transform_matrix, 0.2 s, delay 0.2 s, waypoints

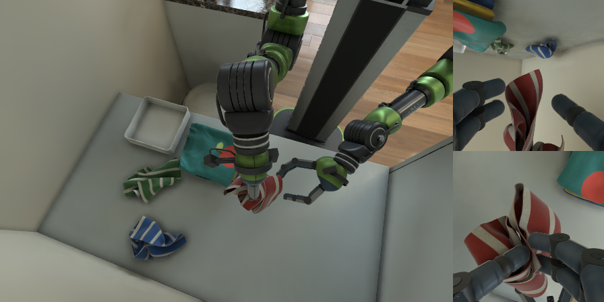R 576 -144 314, 8 5 -100, -84 -53 -9, 0, tips 0 -8 141, 12 9 145, -12 9 144. L 511 -58 184, 53 -76 -38, 82 57 0, 44, tips 0 31 146, 12 -30 147, -12 -30 147. Base. Camera 709 -109 831, -32 -20 -93, -43 90 -5
right matrix: 0.530 -0.845 0.078 0.576 -0.848 -0.528 0.048 -0.144 0.001 -0.091 -0.996 0.314; gripper: 0.000; thumb: 0.000 -0.008 0.141; index: 0.012 0.009 0.145; middle: -0.012 0.009 0.144
left matrix: -0.214 0.820 0.531 0.511 0.315 0.572 -0.757 -0.058 -0.925 0.005 -0.380 0.184; gripper: 0.044; thumb: 0.000 0.031 0.146; index: 0.012 -0.030 0.147; middle: -0.012 -0.030 0.147
base: 0.000 0.000 0.000

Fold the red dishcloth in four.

right matrix: 0.523 -0.849 0.076 0.576 -0.852 -0.521 0.048 -0.144 -0.001 -0.090 -0.996 0.314; thumb: 0.000 0.012 0.130; index: 0.012 -0.009 0.136; middle: -0.012 -0.009 0.136
left matrix: -0.167 0.916 0.364 0.523 0.387 0.401 -0.831 -0.054 -0.907 0.002 -0.421 0.186; index: 0.012 -0.031 0.147
